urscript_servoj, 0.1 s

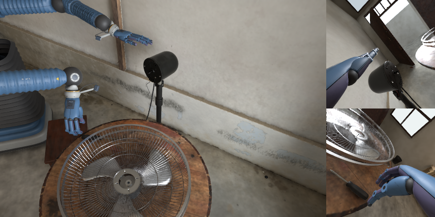R joints -6 111 12 102 76 -96 129, 631 -740 770, 3 -1 -100, -34 -94 0, 45, tips 15 12 144, 23 71 142, 6 72 142, -10 72 137. L joints 109 -3 -84 63 48 -34 51, 954 -392 888, 34 -43 -83, -68 49 -54, 31, tips 62 -120 84, 27 -160 111, 4 -172 118, -18 -163 112. Torso joints 127. Camera 765 -1476 1616, 23 65 -73, 96 -29 5
servoj([-0.1087, 1.9374, 0.2153, 1.7793, 1.3294, -1.6691, 2.2601]) # right
rq_move(156) # right
set_thumb([0.015, 0.012, 0.144]) # right
set_index([0.023, 0.071, 0.142]) # right
set_middle([0.006, 0.072, 0.142]) # right
set_ring([-0.010, 0.072, 0.137]) # right
servoj([1.9049, -0.0507, -1.4662, 1.0956, 0.8446, -0.5904, 0.8912]) # left
rq_move(187) # left
set_thumb([0.062, -0.120, 0.084]) # left
set_index([0.027, -0.160, 0.111]) # left
set_middle([0.004, -0.172, 0.118]) # left
set_ring([-0.018, -0.163, 0.112]) # left
set_torso([0.127])

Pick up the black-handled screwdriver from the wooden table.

servoj([-0.1580, 1.9327, 0.2169, 1.7801, 1.3144, -1.6315, 2.2871]) # right
set_index([0.023, 0.072, 0.142]) # right
servoj([1.9003, -0.0598, -1.5041, 1.0832, 0.7669, -0.5990, 0.8658]) # left
set_thumb([0.062, -0.121, 0.084]) # left
set_ring([-0.018, -0.162, 0.113]) # left
